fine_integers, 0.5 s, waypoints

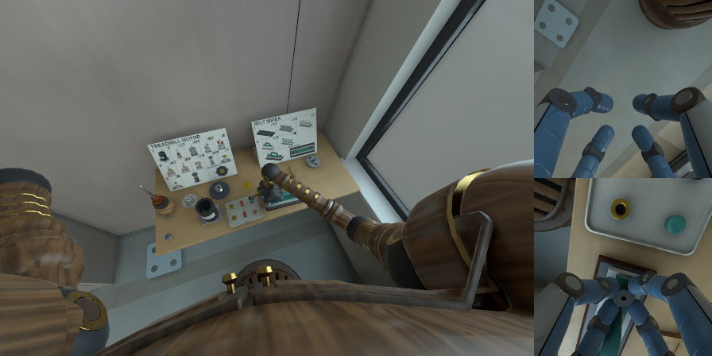R 519 -104 877, 0 0 -100, 92 -39 0, 22, tips 0 -21 180, 22 0 180, 0 21 180, -20 0 179. L -8 594 1174, 0 0 -100, 0 -100 0, 40, tips 0 30 179, 30 0 179, 0 -29 179, -30 0 179. Base. Head -10 58. Camera 102 -10 1799, 52 -10 -85, -18 -98 0
51894,-10357,87731,26167,17358,40,2213,0,-2053,17957,2160,37,17956,7,2120,17970,-2033,-13,17937,-763,59415,117396,31384,-52,20,3951,0,2979,17911,2958,4,17865,-2,-2932,17873,-2957,5,17863,0,0,0,-1822,10130

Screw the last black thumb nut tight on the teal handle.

51896,-10323,87099,27660,14845,14,362,0,190,16564,-837,25,15972,6,-882,15980,934,-18,15931,-765,59425,117387,31384,-51,19,3997,0,2986,17932,2991,4,17879,-2,-2968,17888,-2989,5,17876,0,-1,0,-1822,10130
